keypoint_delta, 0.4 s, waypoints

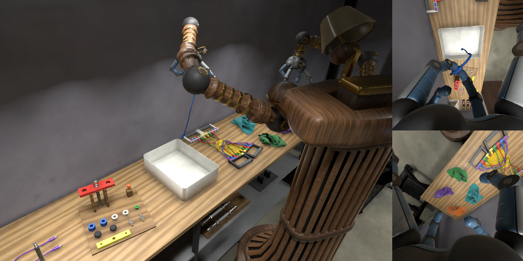R 658 644 1626, 0 100 0, -69 0 72, 163, tips 0 -148 155, 79 1 179, 0 35 132, -80 0 179. L -15 553 1360, 0 100 0, 100 0 -8, 163, tips 0 149 155, 14 1 177, 0 -34 132, -15 -1 178. Base. Camera 1170, 3 54 84, 100 -5 0

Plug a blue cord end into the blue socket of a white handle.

R500500500498500503504500496t500500500i501501500m500500500r500500500 L500500500501499500501499500t500500500i484500490m500501500r515500491 B540420500
